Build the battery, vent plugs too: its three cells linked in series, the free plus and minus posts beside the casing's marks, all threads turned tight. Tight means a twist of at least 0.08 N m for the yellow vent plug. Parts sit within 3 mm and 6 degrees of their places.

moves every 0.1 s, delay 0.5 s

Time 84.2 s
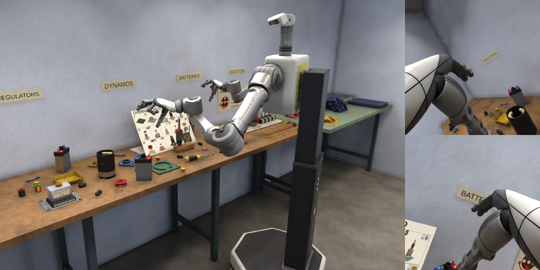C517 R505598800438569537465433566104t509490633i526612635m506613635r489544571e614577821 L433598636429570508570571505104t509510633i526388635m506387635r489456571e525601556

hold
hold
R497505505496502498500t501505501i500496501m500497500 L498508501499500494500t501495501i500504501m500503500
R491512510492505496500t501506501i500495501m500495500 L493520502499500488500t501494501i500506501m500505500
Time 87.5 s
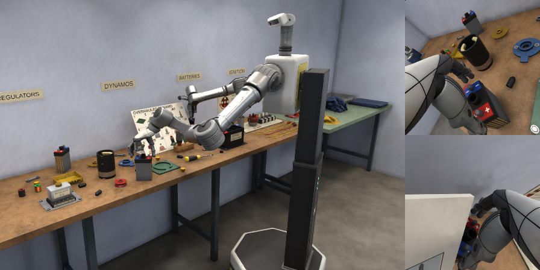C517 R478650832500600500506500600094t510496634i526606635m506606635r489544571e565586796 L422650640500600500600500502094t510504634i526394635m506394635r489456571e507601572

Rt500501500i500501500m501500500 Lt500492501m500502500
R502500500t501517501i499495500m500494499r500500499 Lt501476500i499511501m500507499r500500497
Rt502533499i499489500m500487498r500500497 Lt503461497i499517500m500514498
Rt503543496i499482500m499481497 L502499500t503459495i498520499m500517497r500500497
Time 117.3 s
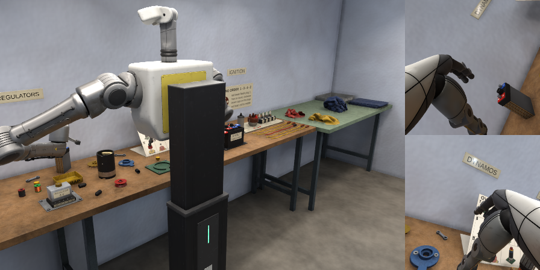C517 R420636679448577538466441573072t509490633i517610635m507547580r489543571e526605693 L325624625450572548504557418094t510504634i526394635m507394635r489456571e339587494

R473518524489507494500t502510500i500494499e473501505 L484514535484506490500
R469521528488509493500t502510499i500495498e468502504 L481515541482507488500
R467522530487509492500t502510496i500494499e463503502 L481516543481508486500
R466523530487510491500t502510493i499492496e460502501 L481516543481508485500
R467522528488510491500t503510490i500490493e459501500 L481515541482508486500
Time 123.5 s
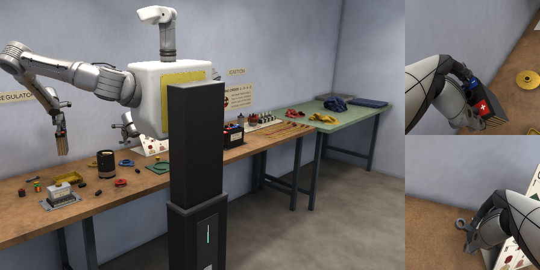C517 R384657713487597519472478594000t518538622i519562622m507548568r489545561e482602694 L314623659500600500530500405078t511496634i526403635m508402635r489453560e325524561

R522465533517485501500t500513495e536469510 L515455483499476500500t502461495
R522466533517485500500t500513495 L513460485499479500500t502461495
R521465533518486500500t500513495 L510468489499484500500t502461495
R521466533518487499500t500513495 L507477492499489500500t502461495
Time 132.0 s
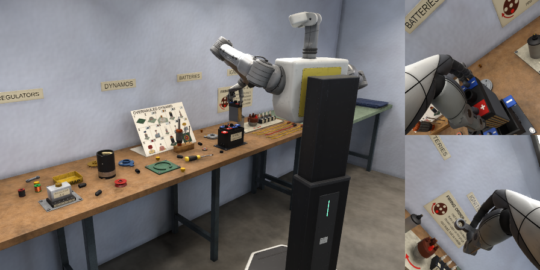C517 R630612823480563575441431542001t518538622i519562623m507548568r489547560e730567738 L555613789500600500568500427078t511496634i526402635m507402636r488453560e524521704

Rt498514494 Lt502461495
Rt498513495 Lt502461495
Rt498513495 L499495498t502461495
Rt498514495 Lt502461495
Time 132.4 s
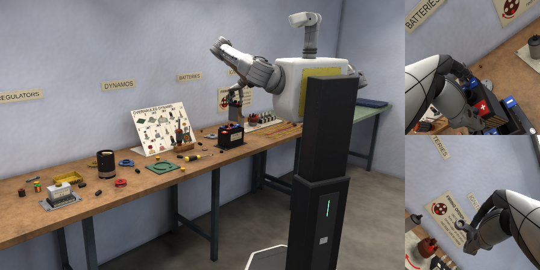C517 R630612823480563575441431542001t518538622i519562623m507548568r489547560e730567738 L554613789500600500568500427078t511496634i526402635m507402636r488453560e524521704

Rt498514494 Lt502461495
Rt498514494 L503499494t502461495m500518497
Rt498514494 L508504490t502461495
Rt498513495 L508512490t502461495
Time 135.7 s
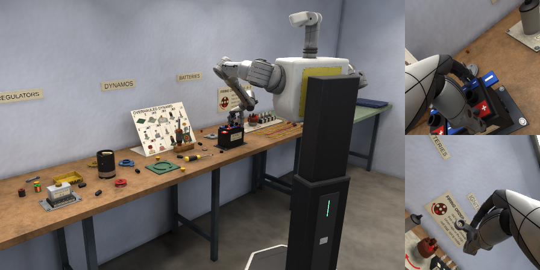C517 R630611823480563575441431542001t518538622i519562623m507548568r489547560e729567738 L557650787500600500568500427083t510499634i526401635m508400636r488453560e529548709

R487503491496500499500t497513495 L499486498r500502504
R477506486493500499500t497514495 L499476498
R469509481491500498500t497514494 L500468498501501501500e499477498
R463512477488501497500t497514494e474498518 L493464493504501503500r500500501e492473496
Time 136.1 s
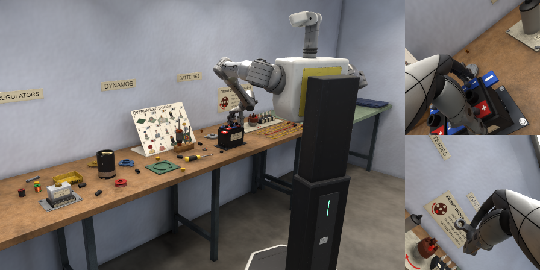C517 R630612823480563575441431542001t518538622i519562623m507548568r489547560e729567738 L557651787500600500568500427098t509506634i526392635m507393636r489455565e529548709

R459514474486501496500t497514494e468497520 L484464485509501505500e483474490
R457514473486500496500t497514495e465498520 L472473476511502507500e472480485
R456515472486500496500t497513495e463500519 L463484469512502508500e467489481
R456514474486501496500t497513494e460499519 L458492465511502507500e458505476
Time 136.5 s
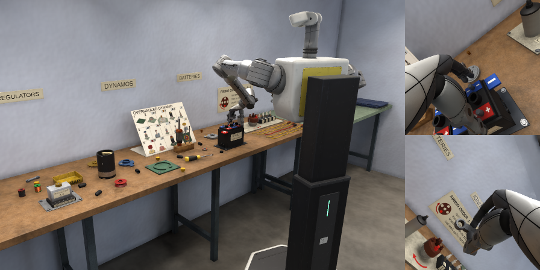C517 R625614820480567571440434546001t518538622i519562623m507548568r489547560e727568740 L557646787500600500568500427097t509505634i526392635m507393635r489457571e527544709

R457515474486501496500t497514494e458500517 L458496465511502507500e452517470
R456515474486500496500t497514494e456500515 L457496465511501507500e451524465
R457515474486500496500t497514495e455501513 L457496464511501508500e452528462
R457514474486501496500t497513495e454501511 L457496464511502508500e457525460
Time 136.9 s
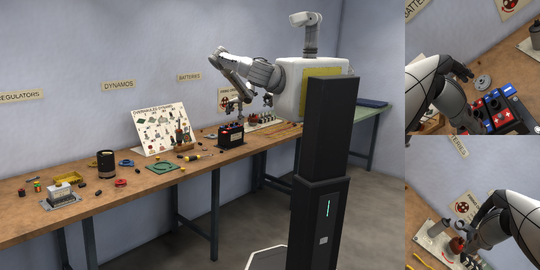C517 R610621810484580557438447557001t518538622i519562623m507548568r489547560e715567747 L551632782493599511566513426097t509505634i526392635m507393635r489457571e520533705

R457515474486501496500t497513495e452501509 L457497465511502508500e460524457
R457516474486500497500t497514494e452503506 L457497465511501508500e465521456
R458516475486500497500t497514494e452502504 L457497465511501508500e468522452
R461514477487501497500t497514494 L457497465511501508500e471517452
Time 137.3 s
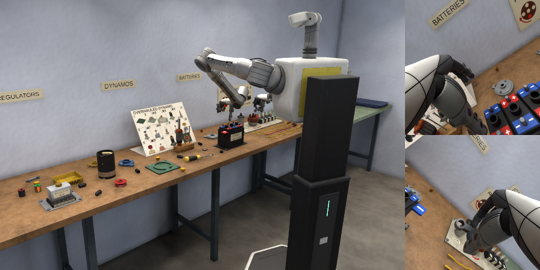C517 R592628799489591540436463567001t518538622i519562623m507548568r489547560e699567754 L533629769483595528562532428097t509505634i526392635m507393635r489457571e501536693

R466512479488501497500t497513495 L457497466511502508500e474518449
R474509483491500498500t497513495 L460497468511502508500e479516452
R482506488494500499500t497514495 L465498470510501508500e485509462
R491503494496500499500t497514494 L473498477508500506500
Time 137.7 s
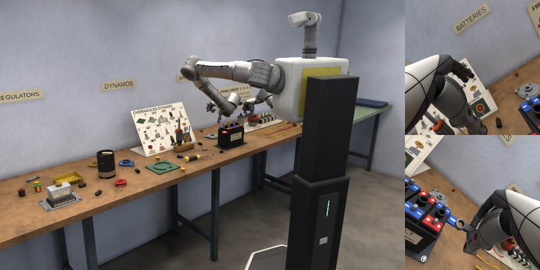C517 R574636788495598521435481573001t518538622i519562623m507548568r489547560e680568757 L515626756474587542556549434097t509505634i526392635m507393635r489457571e484545675

Rt497514494 L481498484505500504500
Rt497513494 L490499491e496504486
Rt497513495 L496499496501500501500
Rt497513495
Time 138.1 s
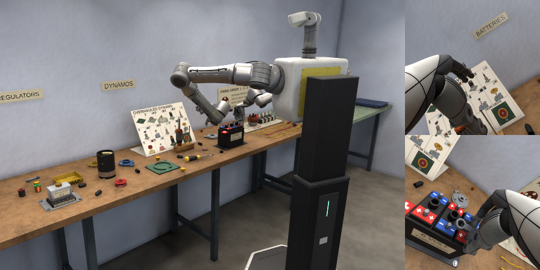C517 R559642778499600503435497576001t518538622i519562623m507548568r489547560e663568757 L497624743466576556548565441097t509505634i526392635m507393635r489457571e473552654

R501499499t497513495
Rt497514495
Rt497514495
Rt497513494 L502499500
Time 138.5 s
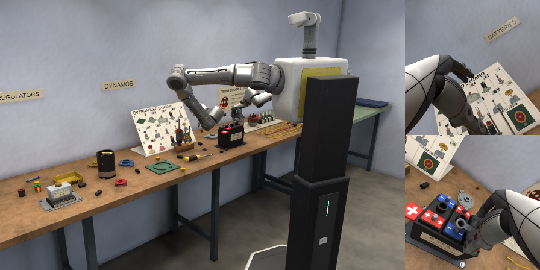C517 R557643777501600500435501576001t518538622i519562623m507548568r489547560e660569757 L488624736462569562544572446097t509505634i526392635m507393635r489457571e470553645

R503499500t497513494 L504499501
Rt497513494
Rt497513495
Rt497513495
Rt497513495
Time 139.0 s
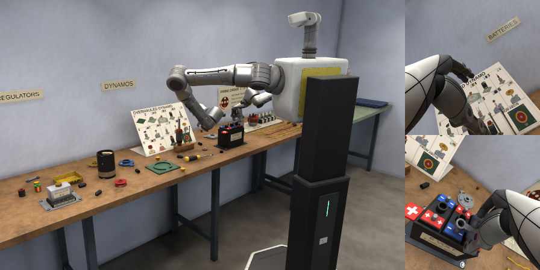C517 R556643777500600500435500576001t518538622i519562623m507548568r489547560e660569757 L488624735462569562544573447097t509505634i526392635m507393635r489457571e470553644

Rt497513495
Rt497513495 Lt500501500i498499500m500506500
Rt496513495 Lt499502500i495498500m499529493
Rt496513495 Lt500504499i493497499m499553470
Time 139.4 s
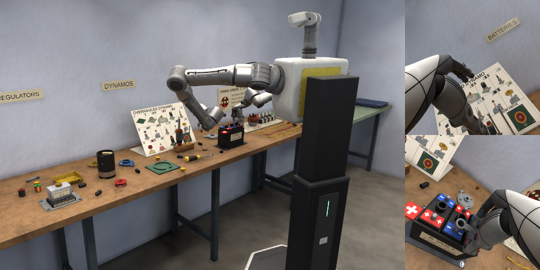C517 R557643777500600500435500576001t518538622i519562623m507548568r489547560e661569757 L489624736462569562544572447097t509505634i526392635m507393635r489457571e470553644

Rt496513495 Lt500503499i493497499m500548454
Rt496513495 Lm502525461
Rt496513495 Lt500502500m501507480
Rt496513495 Lm500502492
Rt496513495 Lm500500494
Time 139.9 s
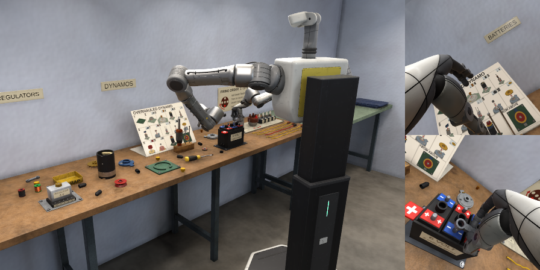C517 R557643777500600500435500576001t518538622i519562623m507548568r489547560e661569757 L488624736462569562544572447089t509507634i522390635m506415630r489457571e470553644

R502499500t496513495 Lm500500496
R502501500t496513494
R502503500t496514494
R502504500t496513495
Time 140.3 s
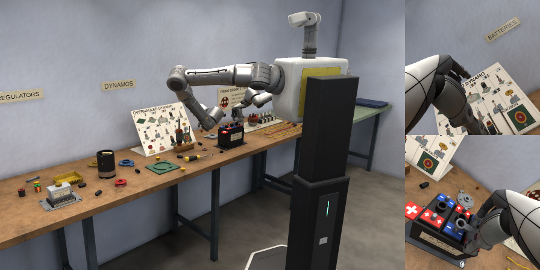C517 R557643777500600500435500576001t518538622i519562623m507548568r489547560e661569757 L488624736462569562544572447074t509510633i517387634m506453585r489457571e470553644

R502504500t496513495
R502504500501499501500t496513495
R502504499t496513495
R502504499t496513495
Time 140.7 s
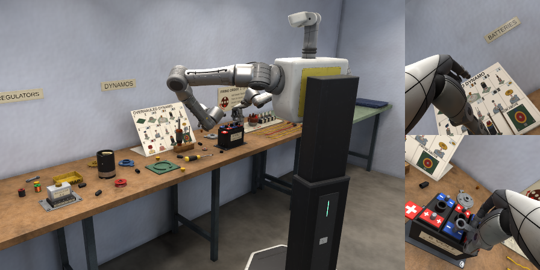C517 R557644777500600500435500576001t518538622i519562623m507548568r489547560e661569757 L488624736462569562544572447074t509510633i517388634m506453580r489457571e470553644

R501504499t496513495
R501505499t496513495
R501505500t496514494
R501504500t496514494
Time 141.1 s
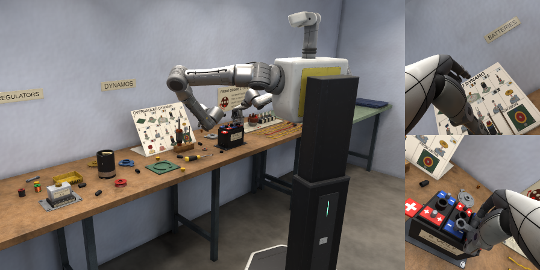C517 R557646777500600501434500575001t518538622i519562623m507548568r489547560e661571757 L488624736462569562544572447074t509510633i517388634m506453580r489457571e470553644

R502504500t496514494
R502504500t496514494
R501502500t496514494
Rt496514495
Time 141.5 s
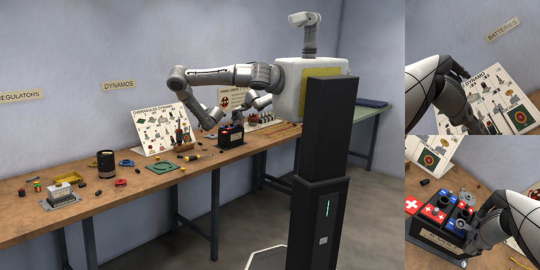C517 R557648777500600501434499575001t518538622i519562623m507548568r489547560e661572756 L488624736462569562544573447074t509510633i517388634m506453580r489457571e470553644

R501499500t496514495
Rt496514495
Rt496514494
Rt496514494
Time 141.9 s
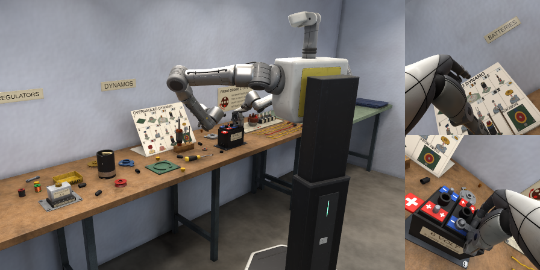C517 R557650777500600501434499575001t518538621i519562623m507548568r489547560e661574756 L489624736462569562544573447074t509510633i517388634m506453580r489457571e470553644

Rt496514494
Rt496514494
Rt497509497i501492497
Rt499502499i500498499
R501498499t500499500i500501500
hold
Ri500501500
Rt500499500i500501500
R502496499t499497500i499504500
R502489500t499495500
R504482497501501501500t500497500i500504500m500499502r500499502
R512477490503503503500t500499500i500503500m500499506r500499505
R524477481507505506500m500498508r500499506
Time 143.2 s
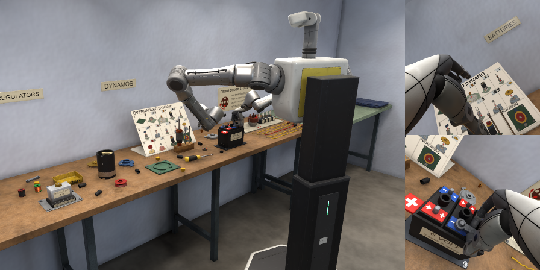C517 R557650777500600501434499575004t517536622i519563623m507548568r489547560e661574756 L488624736462569562544572447074t509510633i517388634m506453580r489457571e470553644

R537485472511507510500m500499508r500499506e542516496
R545493465513508513500m500500506r500499505e548529489
R548497461513509515500r500498504e548537483
R548497460513509516500e546539478
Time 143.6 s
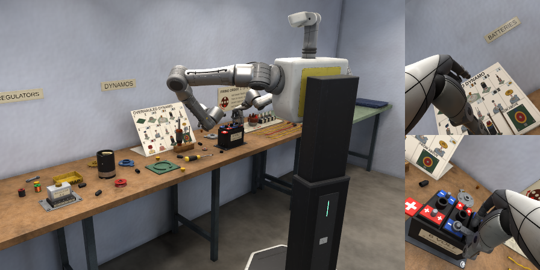C517 R558645777499600502435498576010t517532622i518568623m507548569r489546561e662572756 L488624736462569562544572447074t509510633i517388634m506453580r489457571e470553644

R547498461513509516500e543539474
R546498462513509516500r500500501e540536472
R544498464512508516500e536531471
R539498468510507514500e531526473
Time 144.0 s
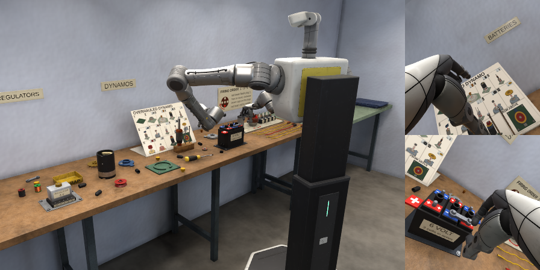C517 R572639766485597518445476580010t517532622i518569623m507546579r489544569e678578755 L489624736462569562544573447074t509510633i517388634m506453580r489457571e470553644

R530499475508505511500e523519478
R520501483505503508500e515512485
R510501492
R504501497
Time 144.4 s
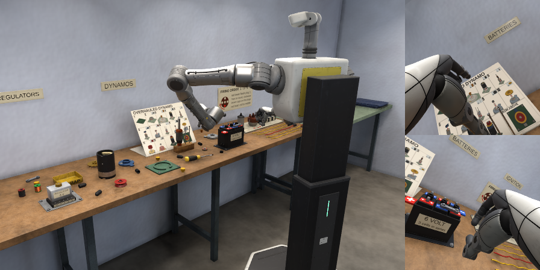C517 R591637751467586538464451579010t517532622i518570623m507547580r489543571e696593745 L489624736462569562544573447074t509510633i517388634m506453580r489457571e470553644

hold
hold
hold
hold
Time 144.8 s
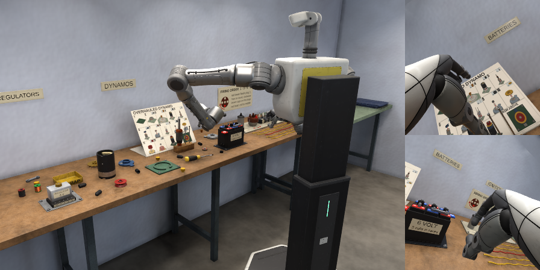C517 R601636743457576548477439576010t517532622i518570623m507547580r489543571e707601736 L489624736462569562544573447074t509510633i517388634m506453580r489457571e470553644

Rt500498502i499503503
Rt498490508i498514510
Rt495475512i498529512
Rt494467509i499535506
Rt495471502i500522501
Ri501512498
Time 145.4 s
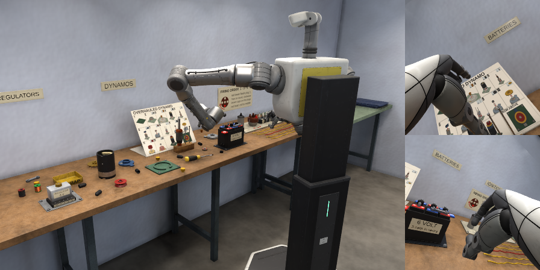C517 R601636743457576549477439576010t517532622i518570623m507547580r489543571e707601735 L489624736462569562544573447074t509510633i517388634m506453580r489457571e470553644

Rt499492498
hold
hold
hold
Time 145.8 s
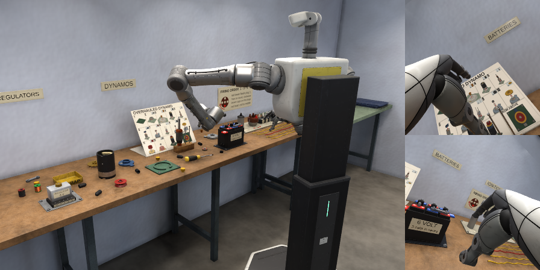C517 R601636743457576548477439576058t510502635i516606636m507547580r489543571e707601735 L489624736462569562544572447074t509510633i517388634m506453580r489457571e470553644

hold
hold
hold
B500501500
B502506502
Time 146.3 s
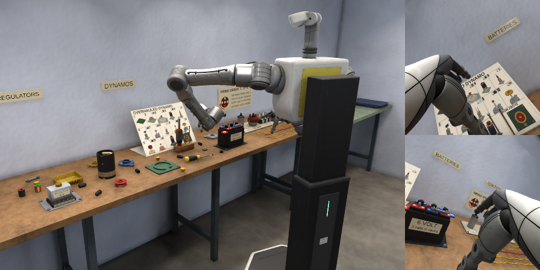C517 R601636743457576548477439576074t509490633i517612634m507547580r489543571e707601735 L489624736462569562544572447074t509510633i517388634m506453580r489457571e470553644

B504513505
B507522509
B509530512
B512538515
B513545518
B515551521
B517556522
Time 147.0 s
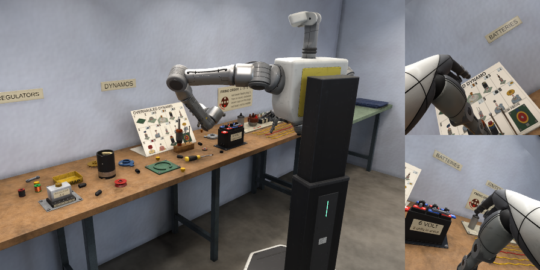C517 R599636742457576548476439575074t509490633i517612634m507547580r489543571e704601735 L486623735461568562544573447074t509510633i517388634m506453580r489457571e467553643

B518561524
B519565526
B520567528
B521570528
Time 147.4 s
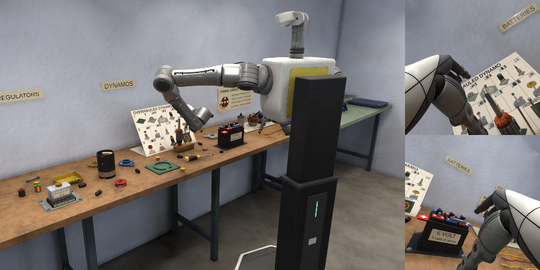C517 R578636740455576546473439574074t509490633i517612634m507547580r489543571e684601737 L465624727459569560546573449074t509510633i517388634m506453580r489457571e451553635

B520571528
B520571528
B520570528
B520568528
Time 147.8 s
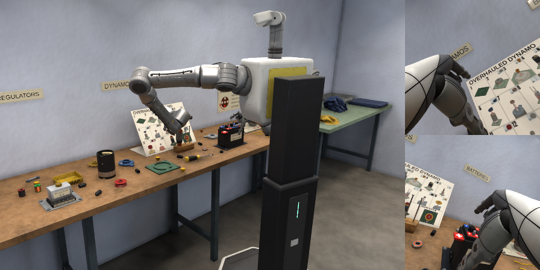C517 R544636733452576543468439572074t509490633i517612634m507547580r489543571e650601737 L433624713455569557550572452074t509510633i517388634m506453580r489457571e425553620

B519565526
B518561525
B517557522
B515551521
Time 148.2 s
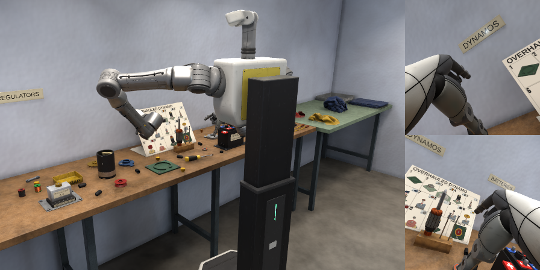C517 R505636722449576539462439570074t509490633i517612634m507547580r489543571e610602735 L395624693450569553553572456074t509510633i517388634m506453580r489457571e395553600

B513544518
B511537515
B510530512
B507522509
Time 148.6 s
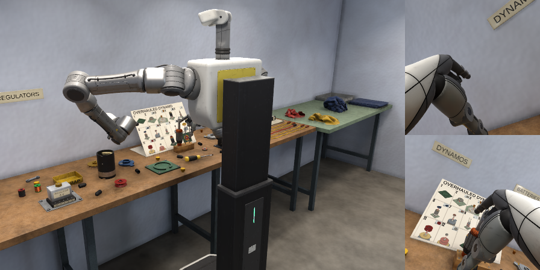C517 R469636709446576535457439566074t509490633i517612634m507547580r489543571e573602730 L362624672446569549557572461074t509510633i517388634m506453580r489457571e369553578

B504514506
hold
hold
hold
